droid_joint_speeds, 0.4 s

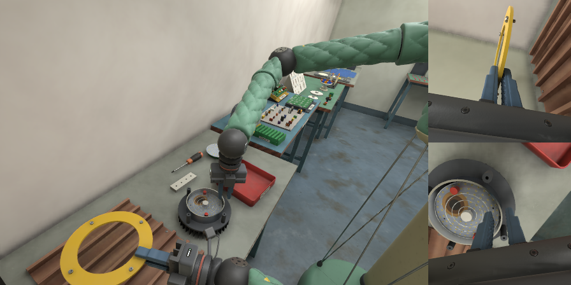R joints 72 24 -100 89 -107 73 -28, 770 2 106, -1 0 -100, -99 -12 0, 20. L joints 49 45 -79 85 -58 -37 35, 963 273 174, 98 -19 -1, -1 0 -100, 7. Torso joints 884. Base. Camera 841 551 658, -2 -85 -53, -100 -3 9

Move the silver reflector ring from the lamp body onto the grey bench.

[-0.07, -0.03, -0.03, -0.07, -0.05, -0.06, -0.01, 0.82, 0.00, 0.00, 0.00, 0.00, 0.00, 0.00, 0.00, 1.00, 0.000, 0.000, 0.000, 0.000]
